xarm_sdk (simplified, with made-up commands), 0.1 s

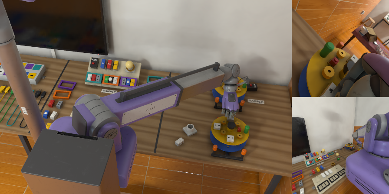R 464 -516 108, 0 -1 -100, -98 -18 1, 0, tips 21 45 80, 18 48 119, 6 37 87, -9 31 78, -19 32 71. Base. Camera -623 -305 1312, 68 13 -72, 19 -98 0
arm.set_servo_cartesian([464.1, -516.2, 107.9, 179.6, -0.4, -79.6])
arm.set_gripper_position(0)
arm.move_thumb(21.4, 44.5, 80.1)
arm.move_index(18.2, 47.9, 118.7)
arm.move_middle(6.2, 36.7, 86.7)
arm.move_ring(-9.1, 31.4, 78.2)
arm.move_little(-19.3, 31.5, 70.6)
base.move(0.0, 0.0, 0.0)

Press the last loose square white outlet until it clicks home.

arm.set_servo_cartesian([464.4, -515.4, 94.9, 179.8, -0.1, -79.5])
arm.move_thumb(21.5, 44.6, 80.3)
arm.move_index(17.9, 49.7, 119.7)
arm.move_middle(6.4, 36.5, 86.6)
arm.move_ring(-9.2, 31.0, 78.1)
arm.move_little(-19.0, 31.6, 70.5)
base.move(0.0, 0.1, 0.0)
